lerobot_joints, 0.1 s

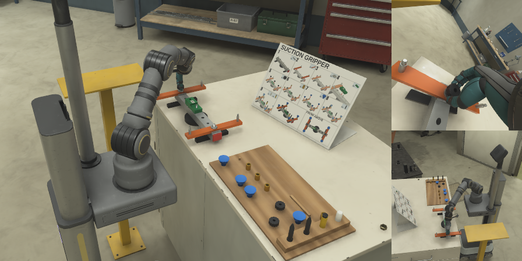R joints -37 41 11 75 17 33 -40, 426 449 982, 0 -1 -100, 31 95 -1, 24, tips 11 20 104, 20 57 105, 6 58 105. Torso joints 577. Base. Camera -215 -1050 1885, 35 74 -57, 90 -43 1
{"j1.pos": -37.4, "j2.pos": 40.9, "j3.pos": 11.3, "j4.pos": 75.2, "j5.pos": 16.7, "j6.pos": 33.0, "j7.pos": -39.8, "grip.pos": 30, "thumb_x.pos": 11.1, "thumb_y.pos": 20.5, "thumb_z.pos": 104.1, "index_x.pos": 20.1, "index_y.pos": 57.5, "index_z.pos": 105.2, "middle_x.pos": 5.5, "middle_y.pos": 57.5, "middle_z.pos": 105.1, "t1.pos": 577.1, "forward.pos": 0.0, "left.pos": 0.0, "turn_left.pos": 0.0}

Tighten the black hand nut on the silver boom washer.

{"j1.pos": -66.8, "j2.pos": 38.8, "j3.pos": -21.0, "j4.pos": 80.9, "j5.pos": 6.6, "j6.pos": 27.1, "j7.pos": 12.0, "grip.pos": 12, "thumb_x.pos": 15.2, "thumb_y.pos": 35.3, "thumb_z.pos": 100.2, "index_x.pos": 18.9, "index_y.pos": 50.2, "index_z.pos": 103.7, "middle_x.pos": 5.3, "middle_y.pos": 49.3, "middle_z.pos": 102.7, "t1.pos": 576.7, "forward.pos": -0.1, "left.pos": 0.0, "turn_left.pos": 0.0}
